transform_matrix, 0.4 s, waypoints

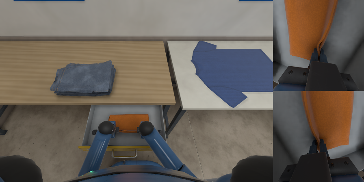R 367 -49 706, 26 0 -97, 97 0 26, 13. L 369 150 709, 27 0 -96, -96 0 -27, 9. Base. Head 0 55. Camera 101 0 1545, 58 0 -82, 0 -100 0
right matrix: 0.001 0.965 0.261 0.367 1.000 -0.001 0.001 -0.049 0.002 0.261 -0.965 0.706; gripper: 0.013
left matrix: 0.000 -0.963 0.269 0.369 -1.000 0.000 -0.001 0.150 0.001 -0.269 -0.963 0.709; gripper: 0.009
base: 0.000 0.000 0.000
head: 0.000 0.958

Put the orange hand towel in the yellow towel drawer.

right matrix: 0.001 0.967 0.256 0.365 1.000 -0.001 0.000 -0.049 0.000 0.256 -0.967 0.708; gripper: 0.040
left matrix: 0.002 -0.964 0.267 0.365 -1.000 -0.002 -0.002 0.151 0.002 -0.267 -0.964 0.710; gripper: 0.040
head: 0.002 0.959
